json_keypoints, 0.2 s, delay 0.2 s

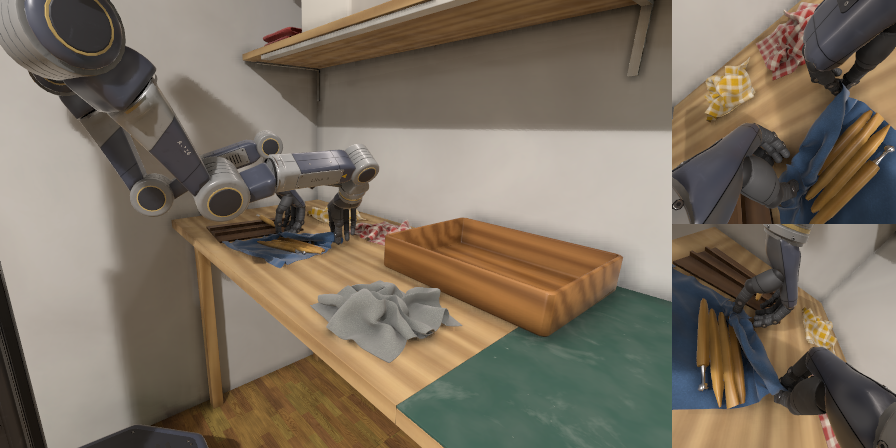R 599 -42 785, 1 3 -100, 34 94 3, 0, tips 15 41 125, 21 51 126, 5 49 125, -13 46 122, -28 49 109. L 519 90 787, -33 -6 -94, -93 -16 34, 33, tips 15 -23 125, 21 -71 126, 4 -71 125, -13 -71 121, -28 -73 109. Base. Camera 74 -766 1070, 56 78 -27, 81 -58 1
{"right": {"points": [597.9, -45.4, 905.3, 595.7, -51.1, 785.0, 602.5, -32.3, 785.6], "thumb": [14.6, 40.7, 125.2], "index": [20.7, 51.2, 125.9], "middle": [4.6, 49.3, 125.2], "ring": [-12.6, 46.5, 121.8], "little": [-27.9, 49.1, 109.4]}, "left": {"points": [559.3, 97.0, 900.0, 494.8, 85.7, 796.0, 544.2, 94.4, 778.1], "thumb": [15.1, -22.8, 124.6], "index": [20.6, -71.0, 125.5], "middle": [3.6, -71.2, 125.0], "ring": [-12.5, -71.3, 121.3], "little": [-27.6, -73.4, 108.8]}, "base": [0.0, 0.0, 0.000]}

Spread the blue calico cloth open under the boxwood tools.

{"right": {"points": [598.0, -45.6, 905.2, 595.8, -51.2, 785.0, 602.6, -32.4, 785.6], "thumb": [20.2, 78.7, 105.2], "index": [19.0, 28.6, 115.0], "middle": [5.0, 40.3, 120.0], "ring": [-12.6, 47.2, 121.8], "little": [-27.9, 49.4, 109.4]}, "left": {"points": [561.6, 97.9, 897.6, 497.0, 86.3, 795.1, 534.7, 92.9, 778.9], "thumb": [15.1, -28.8, 124.6], "index": [20.6, -63.6, 125.6], "middle": [3.6, -67.0, 125.0], "ring": [-12.5, -66.3, 121.3], "little": [-27.6, -67.4, 108.8]}, "base": [0.0, -0.2, 0.000]}
